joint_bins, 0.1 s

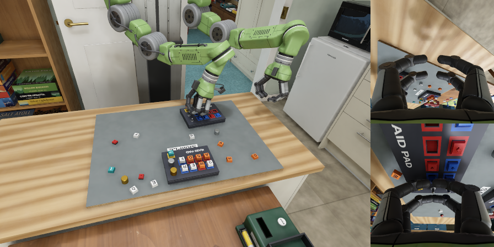R joints -46 20 27 56 93 159 142, 446 84 44, 4 -35 -94, 99 15 -2, 3, tips 18 -11 130, 18 8 129, -18 5 130, -18 -5 130. L joints 34 -14 78 44 143 138 -48, 470 386 96, 13 -20 -97, 84 54 0, 17, tips 18 16 131, 18 -17 131, -18 -17 131, -18 17 131. Torso joints 738. Base. Camera 1118 -107 546, -76 18 -63, 20 98 4

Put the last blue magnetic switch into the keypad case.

128 128 129 128 128 128 128 0 128 128 128 128 128 128 128 128 128 128 128 128 128 128 128 128 128 128 128 34 128 128 128 128 128 128 128 128 128 128 128 128 128 128 128 128
